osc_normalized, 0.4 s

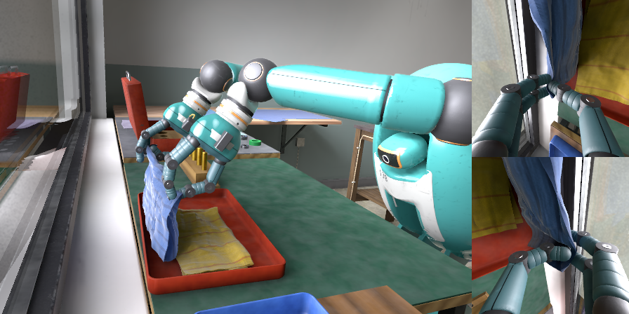R 762 -83 129, 58 -3 -82, 82 -4 58, 0, tips 0 16 115, 12 30 147, -12 6 135. L 751 127 135, 58 -3 -82, -81 3 -58, 0, tips 0 6 143, 12 -7 145, -12 -7 145. Base. Camera 865 696 349, -35 -90 -25, -94 34 6

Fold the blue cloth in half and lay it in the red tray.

[-0.041, 0.002, -0.054, 0.000, 0.000, 0.000, 1.00, 0.000, 0.008, 0.002, 0.000, 0.000, 0.000, 0.000, -0.004, -0.008, -0.042, 0.005, -0.038, 0.000, 0.000, 0.000, 1.00, 0.000, 0.000, 0.000, 0.000, 0.000, 0.000, 0.000, 0.000, 0.000, 0.000, 0.000, 0.000]
